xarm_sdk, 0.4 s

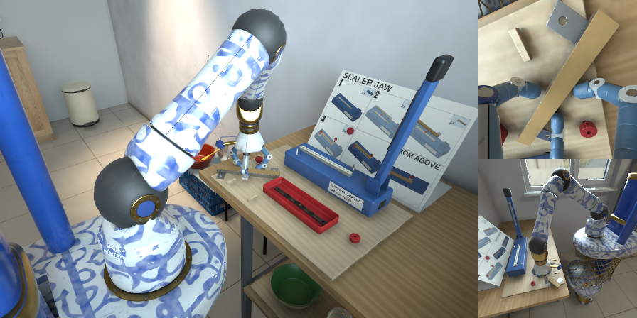R 481 231 772, -1 0 -100, 76 65 -1, 47, tips 0 -32 132, 27 16 132, -27 16 133. Base. Camera -44 -425 1355, 50 68 -54, 80 -60 -1
arm.set_servo_cartesian([481.2, 231.2, 771.9, -179.7, -0.3, 130.5])
arm.set_gripper_position(280)
arm.move_thumb(0.0, -31.6, 132.4)
arm.move_index(27.2, 15.9, 132.4)
arm.move_middle(-26.8, 15.8, 132.5)
base.move(0.0, 0.0, 0.0)

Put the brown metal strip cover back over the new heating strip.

arm.set_servo_cartesian([481.3, 231.3, 771.6, -179.8, -0.3, 130.5])
arm.set_gripper_position(225)
arm.move_thumb(0.0, -25.1, 132.4)
arm.move_index(23.2, 13.9, 132.4)
arm.move_middle(-22.8, 12.8, 132.5)
